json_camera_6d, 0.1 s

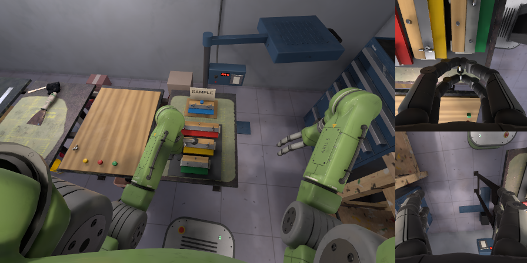R 374 73 636, 0 53 85, -99 -14 9, 126, tips 18 -74 147, 18 74 147, -18 74 147, -18 -74 147. L -89 96 760, -1 52 85, -9 85 -52, 0, tips 19 4 146, 18 -8 146, -18 -8 146, -18 8 146. Base. Camera 783, 0 -53 -85
{"right": {"position": [0.374, 0.073, 0.636], "rotation": [-0.169, 0.835, -0.524, -0.986, -0.143, 0.090], "gripper": 0.126, "thumb": [0.018, -0.074, 0.147], "index": [0.018, 0.074, 0.147], "middle": [-0.018, 0.074, 0.147], "ring": [-0.018, -0.074, 0.147]}, "left": {"position": [-0.089, 0.096, 0.760], "rotation": [0.996, 0.086, -0.038, -0.093, 0.847, -0.523], "gripper": 0.000, "thumb": [0.019, 0.004, 0.146], "index": [0.018, -0.008, 0.146], "middle": [-0.018, -0.008, 0.146], "ring": [-0.018, 0.008, 0.146]}, "base": [0.000, 0.000, 0.000]}

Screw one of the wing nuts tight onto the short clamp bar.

{"right": {"position": [0.374, 0.074, 0.636], "rotation": [-0.169, 0.835, -0.523, -0.986, -0.143, 0.091], "gripper": 0.126, "thumb": [0.018, -0.074, 0.147], "index": [0.018, 0.074, 0.147], "middle": [-0.018, 0.074, 0.147], "ring": [-0.018, -0.074, 0.147]}, "left": {"position": [-0.043, 0.119, 0.754], "rotation": [0.994, -0.093, 0.054, 0.107, 0.846, -0.523], "gripper": 0.000, "thumb": [0.019, -0.004, 0.142], "index": [0.018, 0.004, 0.141], "middle": [-0.018, 0.003, 0.141], "ring": [-0.018, -0.003, 0.141]}, "base": [0.000, 0.000, 0.000]}
